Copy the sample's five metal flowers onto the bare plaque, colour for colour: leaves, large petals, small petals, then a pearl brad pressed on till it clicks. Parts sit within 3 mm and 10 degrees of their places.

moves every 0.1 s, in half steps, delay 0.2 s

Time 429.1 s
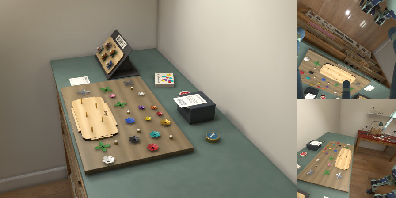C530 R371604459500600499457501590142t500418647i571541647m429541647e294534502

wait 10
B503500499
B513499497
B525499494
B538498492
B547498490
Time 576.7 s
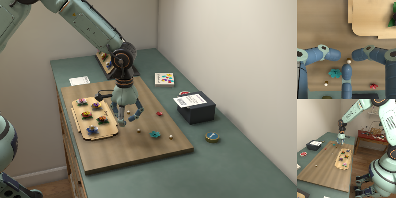C530 R488672508499600500520500598022t500481632i516509632m484510632e416560516

R604502490
R602506490
R594514490
R570526493
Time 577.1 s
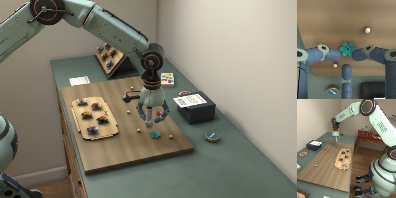C530 R508672506499600500520500598022t500481632i516509632m484510632e430577514

R540534497
R518522498
hold
hold
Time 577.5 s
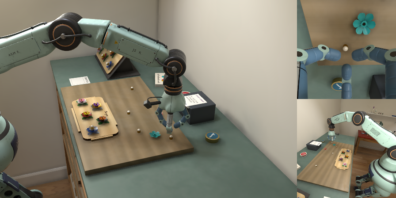C530 R521678505499600500520500598022t500481632i516509632m484510632e437592513

hold
R500520500
R498538500
R498540502
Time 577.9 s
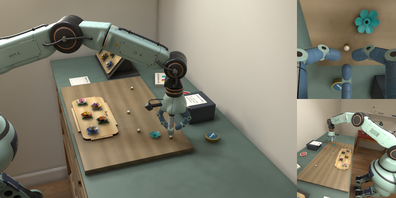C530 R521678505500600500520500598022t500481632i516509632m484510632e437592513

R500530502
R500516500
hold
hold
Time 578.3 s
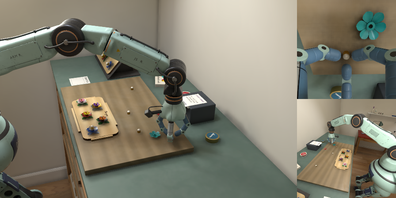C530 R521686505500600500520500598022t500481632i516509632m484510632e438594513

Rt500505500i496498500m504498500
hold
Rt500505500i496498500m504498500
Rt500504500i496498500m504497500
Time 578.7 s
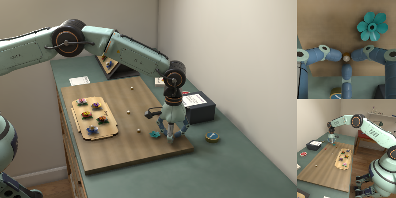C530 R521686505500600500520500598016t500485632i514508632m486508632e438594513

Rt500504500i496498500m504497500
Rt500501500i498499500m504497500
R500502500t500498500i501500500m504498500
Rt500502499i497497498m503499498
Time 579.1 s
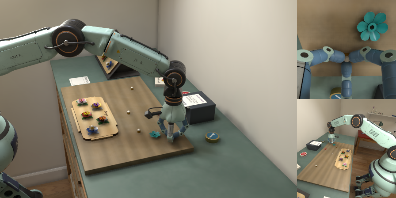C530 R521686505500600500520500598008t500488633i511507633m490505633e438594513

Rt500504497i494496496m504498496
Rt500504498m503498497
Ri495497497
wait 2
R500480500
R496458502
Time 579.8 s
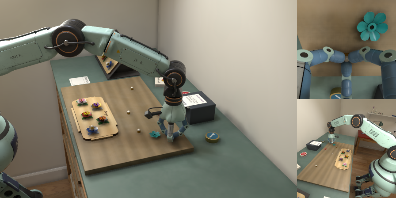C530 R521686505500600500520500598007t500488632i510506633m491505632e438594513

R482436506
R464432513t500504498i495497496m504498497
R435452525i494496496m505497497
R411482534t500505497i493496495m506497496
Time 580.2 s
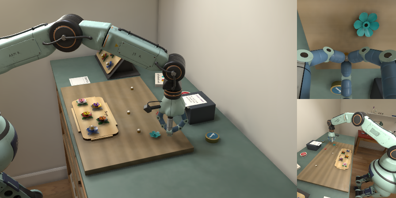C530 R518676506501600500520500598006t500488632i510506632m491505632e434584514

R399496536i493495494
R397498536t500506496i492495494m507496495
R399500536i491494493m508496494
R401500536t500507496
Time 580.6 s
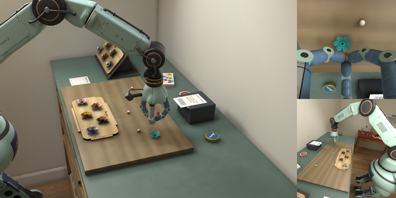C530 R499672513501600500520500598006t500488632i510506632m491505632e420564519

R401500536t500508495i490493492m509495493
R401500538t500508494m510495492
R401502536t500509494i489492491m511494492
R405504534
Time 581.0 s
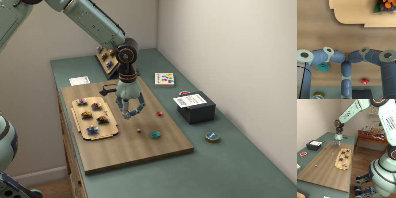C530 R477672521501600500520500598006t500489632i510506632m491505632e407552523

R425508526t500510493i488491489m512493490
R450512519
R476510509t500511492i486491488m513493489
Rt500509493i489492490m511494491
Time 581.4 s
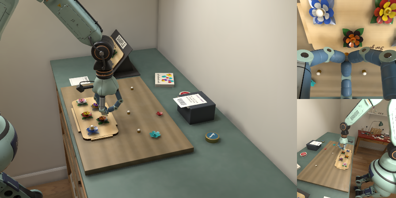C530 R459673528501600500519500598006t500489632i510506632m491505632e398546525

R500500500500500502500
hold
R500502500
R500512500
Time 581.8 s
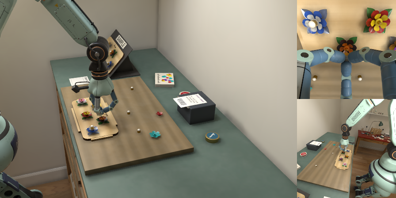C530 R457673528500600500519500598006t500489632i510506632m491505632e398546525

R500522500
R500524500
R500518500
R500510500
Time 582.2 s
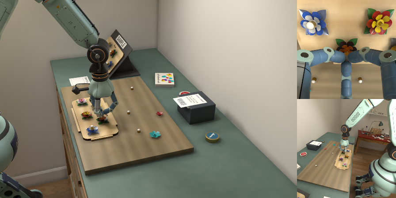C530 R457677528500600500519500598006t500489632i510506632m491505632e400548525

hold
hold
hold
R500504500i489491491
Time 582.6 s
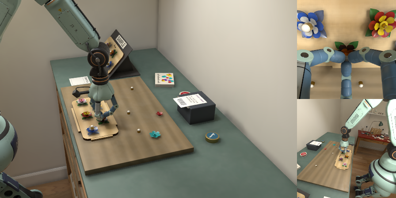C530 R457679528500600500519500598006t500489632i510506632m491505632e401548525

R500508500
R500510500t500510493i488491490m512493490
R500514500t500511492i487490488m513493489
R500516500t500512491i485489487m515492487
R500516500t500513491m516491487
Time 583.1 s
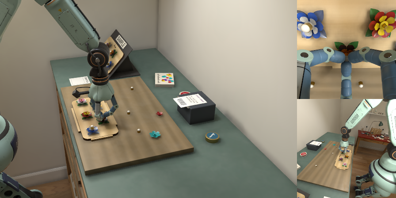C530 R457679528500600500519500598006t500489632i510506632m491505632e402549525

Ri483490486m516491486
hold
R500510500
R500506500
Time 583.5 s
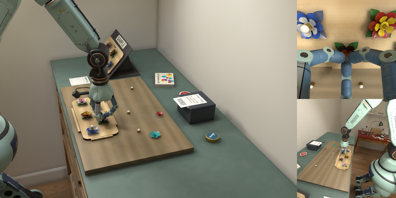C530 R457679528500600500519500598006t500489631i510506632m491505631e402549525

R500502500
R500498500
R500496500
R500494500t500509494i488492490m512493490
Rt500510493i486491489m513493489
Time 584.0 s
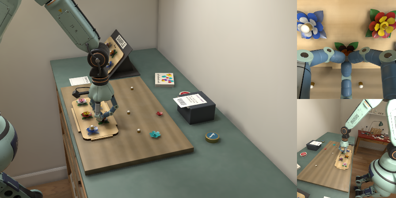C530 R457679528500600500519500598006t500489632i510506632m491505632e401548525

R502496500t500511492i485490487m515492487
Rt500512491i483489485m516491485
hold
hold
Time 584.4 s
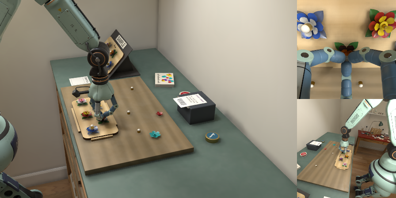C530 R457678528500600500519500598006t500489632i510506633m491505632e401548525

R502502500
R502504500t500509493i487492489m513493489
R500504500t500503498i495497497m505497497
Rt500499500i501500500m499501500
Rt500497500i503502500m497502500
Rt500494500i505503500m495503500
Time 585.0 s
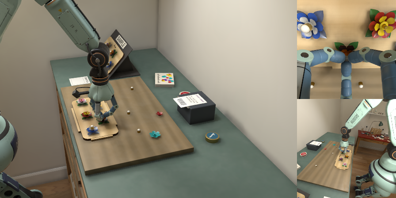C530 R457679528500600500519500598006t500489632i510506633m491505632e401548525

Rt500493500i506503500m493504500
Rt500496500m495503500
hold
hold
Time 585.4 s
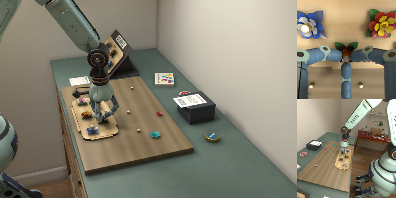C530 R457679528500600500519500598020t500482632i515509632m485508632e401549525

hold
R504476498
R514456496
R542462483
R577480472
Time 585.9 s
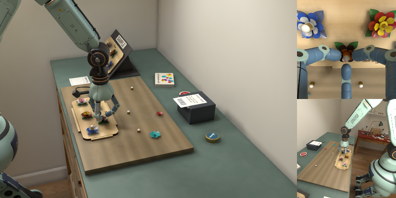C530 R458676528500600500519500598021t500482632i516510632m484509632e399547525

R595492466
R597500464
R593508464
R589514468
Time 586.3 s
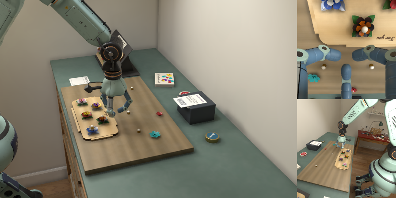C530 R474671522499600500519500598021t500482632i516510632m484509632e409554522

R567526475
R536532487
R514520494
R504506498
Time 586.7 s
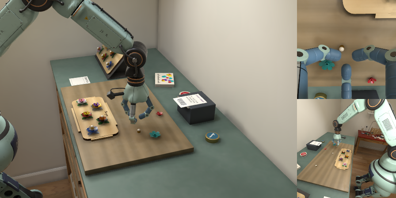C530 R491676516499600500520500598021t500482632i516510632m484509632e420564520

hold
hold
R500520500
R500538498
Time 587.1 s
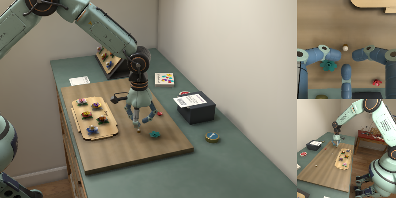C530 R492678515500600500519500598021t500482632i516510632m484509632e420564519

R502540498
R502530498
R500518500
hold
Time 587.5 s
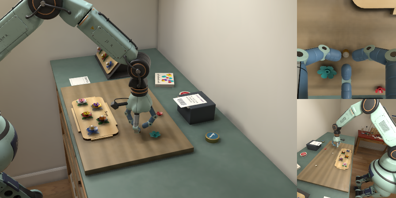C530 R492685515500600500519500598021t500482632i516510632m484509632e423568519

hold
Rt500505500i496497500m504498500
hold
Rt500505500m504498500
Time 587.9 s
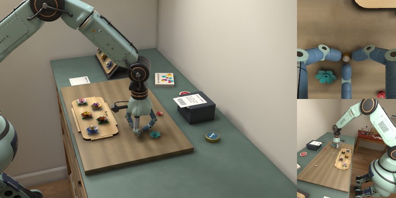C530 R492686515500600500519500598019t500483632i515509632m484509632e424568519

Rt500504500i496498500m504498500
Rt500504500i496498500m504498500
Rt500499500i500501500m504498500
Ri501500500m504498500
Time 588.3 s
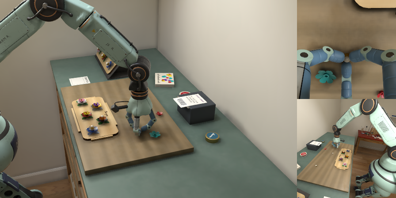C530 R492686515500600500519500598009t500488633i511507633m489506632e424568519

Rt500505497i493496495m505497496
Rt500510494i488492491m510494491
Rt500509495i489493492m508495492
Rt500507496i491494494m507496495
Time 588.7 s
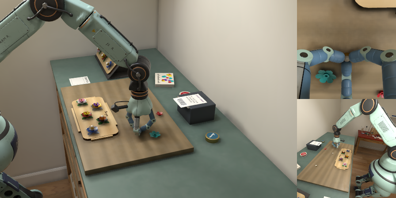C530 R492686515500600500519500598006t500489632i511507632m492505632e424568519

Ri490494493m508496494
Rt500508495m508495493
Ri489493492m509495493
hold
R500498500t500509494i488492491m510494492
R500480500
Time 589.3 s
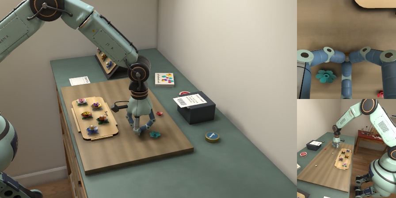C530 R492686515500600500519500598006t500489632i510507632m492505632e424568519

R496458500
R482440508
R464432515
R437454527
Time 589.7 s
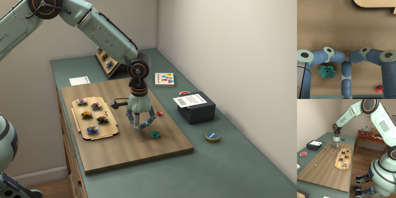C530 R491680515500600500519500598006t500489632i510507632m492505632e419563520

R415482536t500510493i487492490m511494491
R405498542t500509493i488492491m510495492
R403500542t500511492i486491489m512494490
R405500540t500512491i485490487m513493489
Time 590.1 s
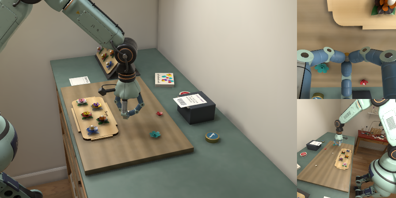C530 R476671522501600500519500598006t500489632i510507632m491505632e406552523

R405500540t500513490i483489485m515492487
R405502542
R409504540
R429508531t500512491
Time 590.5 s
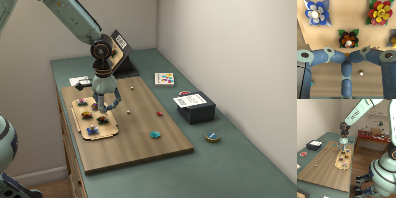C530 R455671531501600500519500598006t500489632i510507632m492505632e393544526

R452512519
R476510509t500511492i485490487m513493489
Rt500509494i488492490m510495492
hold
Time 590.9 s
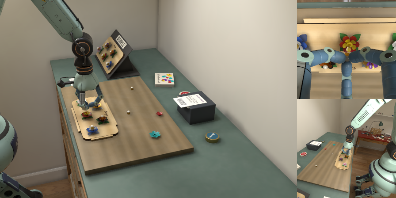C530 R441673537500600500519500598006t500489632i510507632m492505632e388541527

R500500500
R500502500
R500512500
R500522502
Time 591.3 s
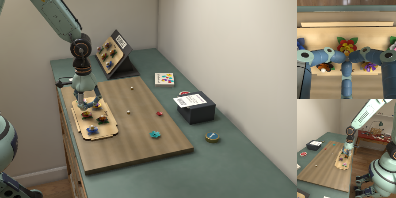C530 R441674537500600500519500598006t500489632i510507632m492505632e388542527

R500524502
R500518500
R500510500
R500504500
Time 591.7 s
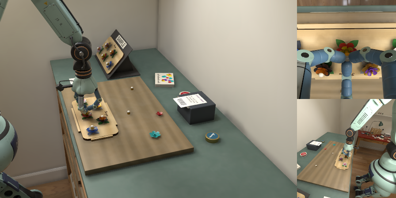C530 R441678537500600500519500598006t500489632i510507632m492505632e392543528

Rt500509493
hold
hold
R500504500
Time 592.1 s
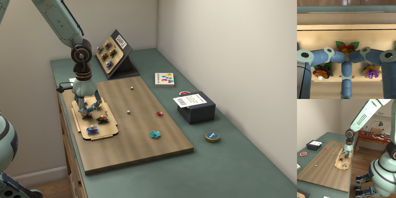C530 R441679537500600500519500598006t500489632i510507632m492505632e392544528

R500508500
R500510500
R500512500t500510493i486491489m512494492
R500514500t500511492i484490487m513493490
R500514500t500512492i483489486m515492489
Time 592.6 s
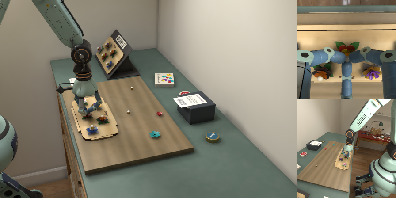C530 R441679537500600500519500598006t500489631i510507632m491506631e393544528

R500514500m515491487
hold
R500508500
R500504500
R500500500
R500496500
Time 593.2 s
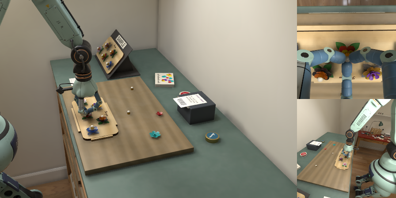C530 R441679537500600500519500598006t500489631i510507632m491506631e393544528

R500494500t500511493i485490488m513492489
R500492500t500509494i487491489m511493490
Rt500510492i485490487m513492488
Rt500512491i484489485m514491486
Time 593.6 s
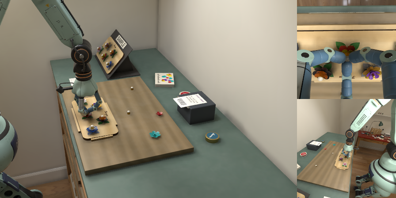C530 R441678537500600500519500598006t500490632i510507633m491505632e392543528

Ri483489485m515491486
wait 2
R500502500
R500506500t500509493i487491489m512493490
Rt500503498i495497497m504497497
Rt500499500i501501500m499501500
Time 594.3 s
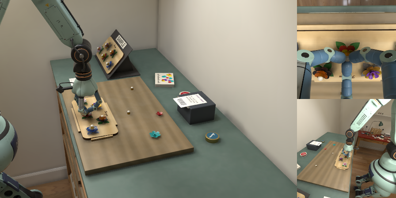C530 R441679537500600500519500598006t500489632i510507633m491505632e393544528

Rt500497500i503502500m497502500
Rt500494500i505503500m495503500
Rt500493500i506503500m493504500
Ri503501500
Rm497501501
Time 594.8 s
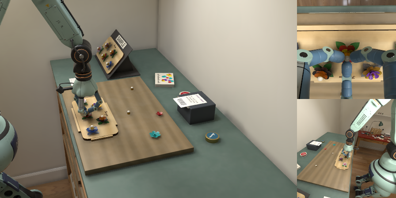C530 R441679537500600500519500598014t500485632i514509633m488507632e393544528

hold
Rt500500501
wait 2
R506474502
R518452504
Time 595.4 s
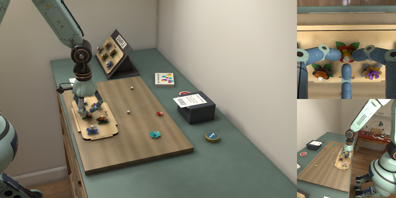C530 R441679537500600500519500598021t500482633i516510633m484509633e393544528

R552460513
R588482522
R607496526
R609500528
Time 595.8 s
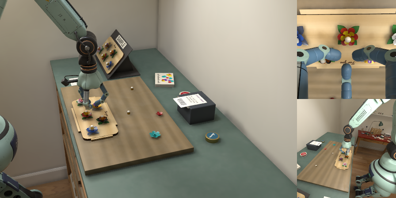C530 R452671540500600500519500598021t500482633i516510633m484509633e394544529

R607506526
R602512524
R574524518
R546534511
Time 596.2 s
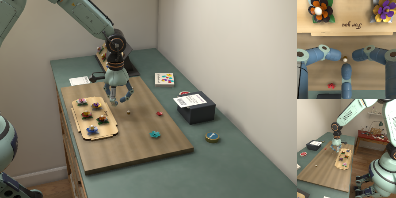C530 R475673545499600500519500598021t500482633i516510633m484509633e409555532

R520524504
hold
hold
hold
